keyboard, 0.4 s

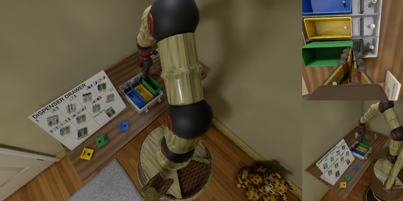R -40 735 603, -2 100 2, -67 -3 74, 2. Base. Camera 857, 0 87 49, 100 0 0

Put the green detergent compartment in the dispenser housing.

> f33 s1 i1 j1 x2
